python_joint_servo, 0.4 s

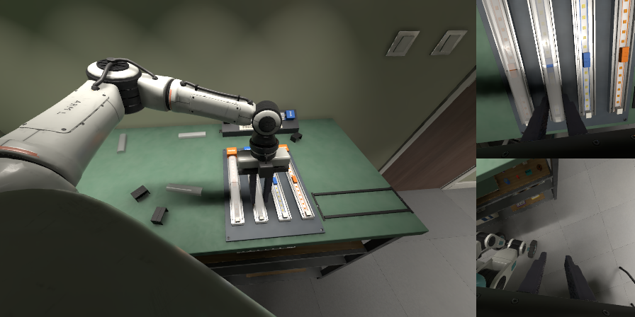R joints 112 102 -96 135 -82 104 30, 259 -400 153, 0 0 -100, 8 -100 0, 38. L joints 92 36 -102 103 99 -77 100, 409 121 42, -14 -10 -98, 58 -82 0, 28. Torso joints 389. Base. Head 30 46. Camera 140 40 499, 60 35 -72, 50 -87 0
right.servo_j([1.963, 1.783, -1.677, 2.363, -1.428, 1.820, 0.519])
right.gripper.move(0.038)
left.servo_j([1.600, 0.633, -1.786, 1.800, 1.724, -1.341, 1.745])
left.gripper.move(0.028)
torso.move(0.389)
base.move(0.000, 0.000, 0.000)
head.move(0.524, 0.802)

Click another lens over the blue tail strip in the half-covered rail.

right.servo_j([1.963, 1.782, -1.677, 2.364, -1.427, 1.820, 0.520])
left.servo_j([1.595, 0.646, -1.790, 1.811, 1.715, -1.336, 1.744])
left.gripper.move(0.000)
